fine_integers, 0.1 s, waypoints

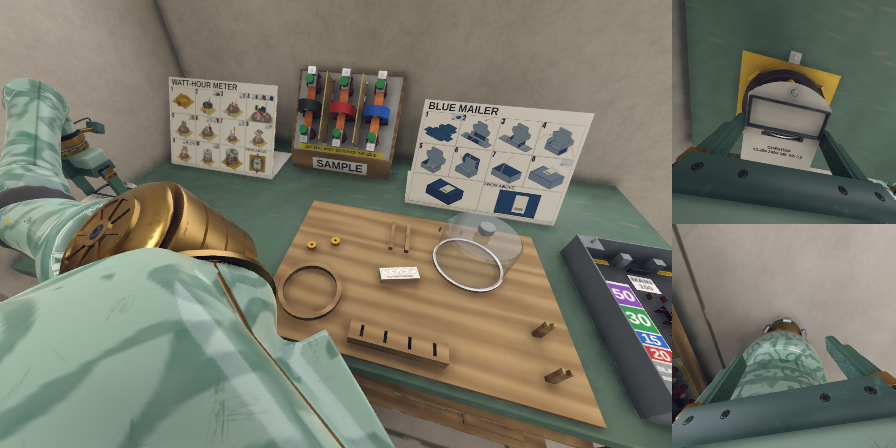R 167 -253 440, -1 0 -100, -63 -78 0, 110. L -105 779 992, 1 0 -100, 69 -72 0, 99. Base. Head 58 44. Camera 112 70 1368, 38 61 -69, 85 -52 0
16719,-25294,44037,29610,-10472,-142,11000,-10518,77934,99238,-29134,-11742,-113,9901,0,0,0,10194,7672

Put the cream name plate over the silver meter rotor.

16774,-25358,44025,29613,-10472,-148,11000,-10501,77968,98746,-29244,-11643,-46,8896,-4,0,2,10163,7672
